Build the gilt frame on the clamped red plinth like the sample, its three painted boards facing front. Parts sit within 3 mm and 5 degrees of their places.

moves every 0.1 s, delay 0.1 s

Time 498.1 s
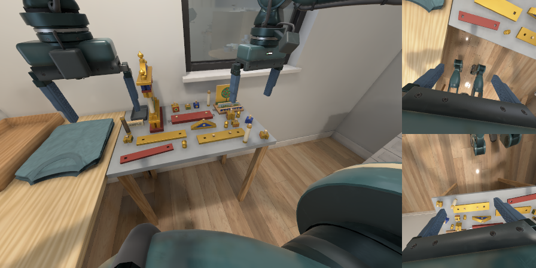C540 R540547342500600499406500465110e597491293 L455541313500600500594500534110e402499260 E479540

hold
R500497500 L500497500
R500490500e500491500 L500490500e500491500
R500482500e500482500 L500482500e500482500
R500477500e500478500 L500477500e500477500
R500476500e499478499 L500476500e501478500
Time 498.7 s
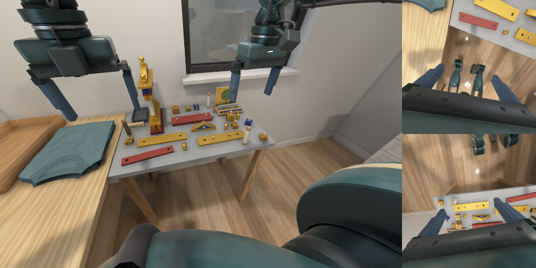C540 R540546342500600500406500465110e597491293 L454540313500600500594500534110e402498260 E479540

R500477500e499479499 L500477500e501479500
R500483500e501481501 L500484500e499482500
R500492500e501487502 L500493500e498487501
hold
hold
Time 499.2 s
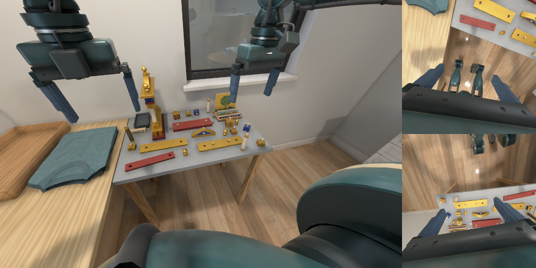C540 R540547342500600499406500465110e597491293 L454542313500600500594500534110e402499260 E479540

R500500500 L500499500
hold
hold
R501500500
R505499501500501500500
R511498502501503500500
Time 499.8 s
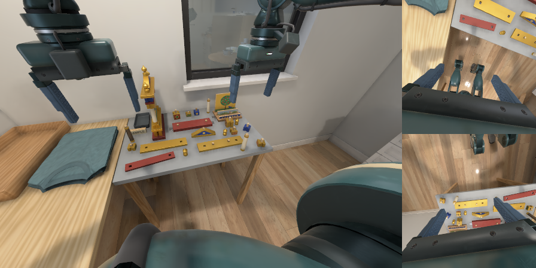C540 R541547342500600500406500465110e598491293 L454541313500600500594500534110e402499260 E479540

R517498502502505500500
R523499501501506500500e513504488
R528499502501507501500e516505486
R531499501502508501500e519509485
R534501500501509501500e522512484
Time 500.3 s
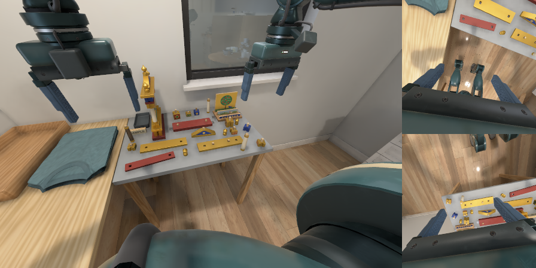C540 R552546343499600502403500476110e606494286 L454541313500600500594500534110e402499260 E479540

R537504498501510502500e523516484
R536508497500510502500e524519483
R535512495499509502500e523523485
R532516494499508503500e523527486
R528520493498507504500
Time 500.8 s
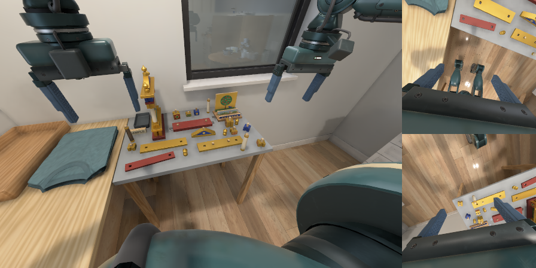C540 R571550341495600503400496493110e619506278 L454541313501600500594500534110e402499260 E479540

R522523493497506504500
R515525494497504504500e516535496
R508527495497502504500e513538501
R501528495496500504500e509537505
R494527497496498503500e505536510
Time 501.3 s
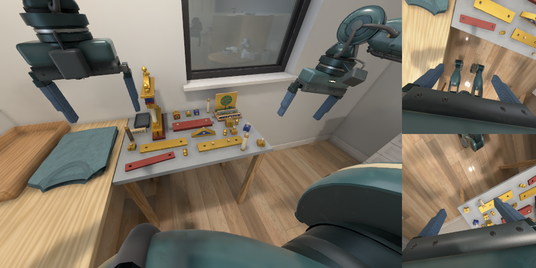C540 R579564338487599499401487501110e627526276 L454541313500600500594500534110e402499260 E479540

R488526499497496502500e501535515
R482523500498495501500e498531518
R478520501499494500500e494528521
R476516502500492499500e491525523
R475513502500491498500e489520524 Le500499499
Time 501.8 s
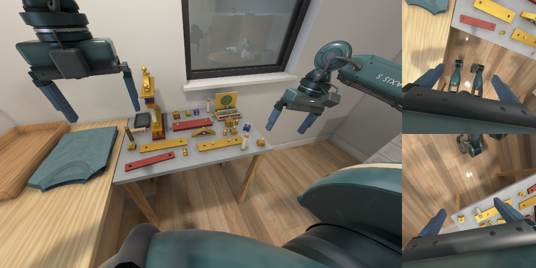C540 R571576337485599494402484493110e625542286 L454541313500600500594500534110e402498260 E479540

R475509503501491497500e488513525
R473505503502491496500e485511526
R475503503502492496500e486507523
R479502503503492496500e488501519
R482500503504493496500e489500516
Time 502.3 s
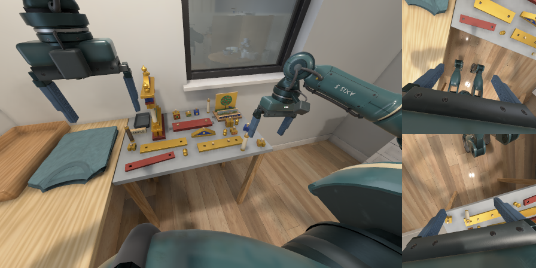C540 R558580339492600494403491477110e618547299 L454541313500600500594500534110e402499260 E479540

R484498502503494496500e489501515
R487498502502495497500e491499512
R490499502502496497500e492497510
R493499501502497498500e494498507
R496499500502498499500e497499503
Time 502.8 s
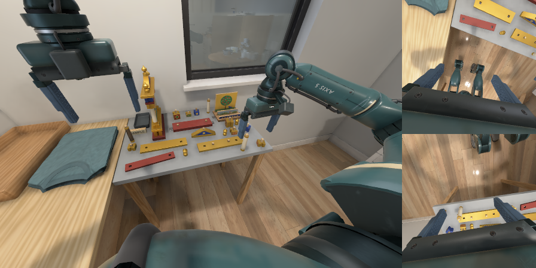C540 R550579340499600499406499467110e613546305 L454541313500600500594500534110e402499260 E479540

Re500499500
R500500500
hold
hold
hold
B503498499
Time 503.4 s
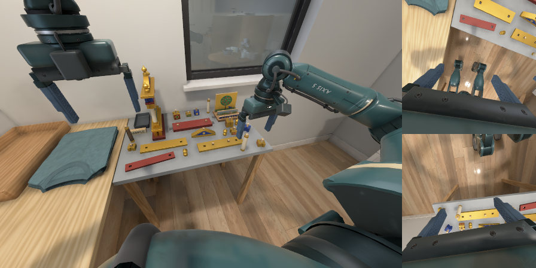C540 R550579340500600500406500466110e613546305 L454542313500600500594500534110e402499260 E479540

B511495498
B521490496
B530485493
B539480491
B546476490
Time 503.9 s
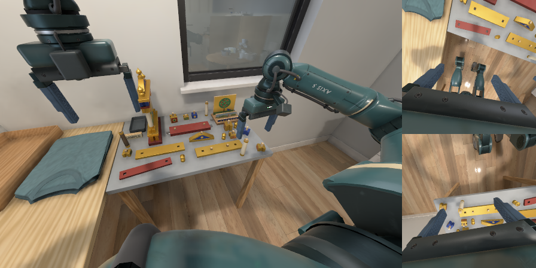C540 R550579340500600501406500466110e613546306 L454542313500600500594500534110e402499260 E479540

B551473489
B555471487
B558470487
B560469487
B559470487
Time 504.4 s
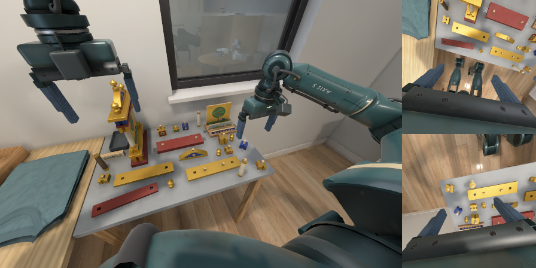C540 R550579340500600500406500466110e613546305 L454542313500600500594500534110e402499260 E479540

B556471487
B551473488
B547475489
B540479491
B532484493
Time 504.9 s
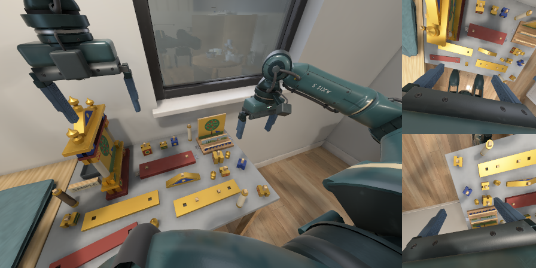C540 R550580340500600500406500466110e613546305 L454542313500600499594500534110e402498259 E479540

B523489495
B514493497
hold
hold
hold
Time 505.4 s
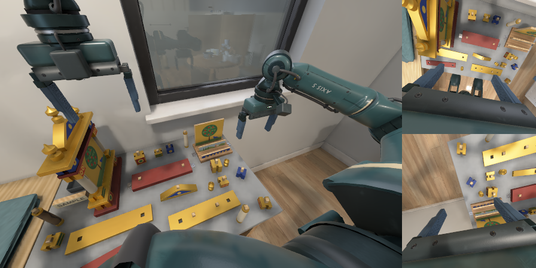C540 R550579340500600500406500466110e613546305 L454542313500600499594500534110e402499260 E479540

hold
hold
E504501
E524506
E551513
